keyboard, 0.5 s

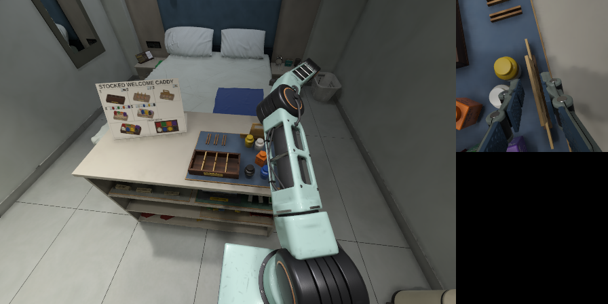R 184 543 678, -46 89 5, 11 0 99, 26. Base. Camera 1479, 0 76 64, 100 0 0

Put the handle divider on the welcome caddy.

> f32
